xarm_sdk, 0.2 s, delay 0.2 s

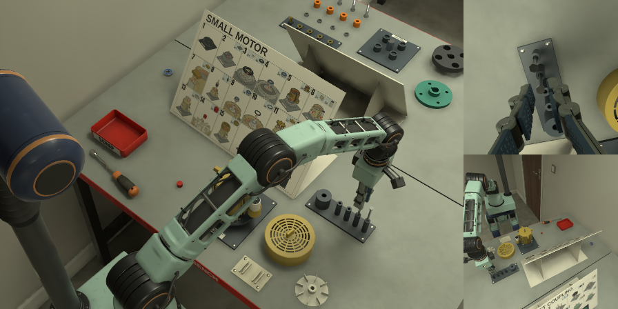R 660 -141 138, 1 0 -100, -100 -7 -1, 20. Base. Camera -240 -492 1458, 46 42 -78, 69 -73 1
arm.set_servo_cartesian([659.8, -141.4, 138.3, -179.7, -0.1, -85.9])
arm.set_gripper_position(123)
base.move(0.0, 0.0, 0.0)

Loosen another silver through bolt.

arm.set_servo_cartesian([644.4, -116.9, 205.5, -179.7, -0.1, -92.3])
base.move(0.1, 0.0, 0.0)
